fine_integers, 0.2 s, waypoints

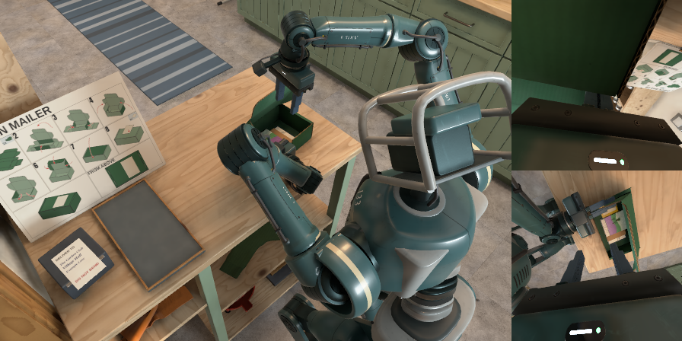R 419 -2 1110, 9 0 -100, 99 -7 9, 48. L 493 56 949, 100 9 0, -9 100 -1, 2. Base. Camera -111 542 1761, 49 -40 -77, -65 -76 -2
41879,-222,110993,22502,21022,975,4801,49342,5635,94948,-835,15709,655,203,0,0,0

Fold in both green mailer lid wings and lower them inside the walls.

41905,-246,110917,22502,21036,970,4801,49527,4907,95041,-990,15639,909,0,-2,7,3
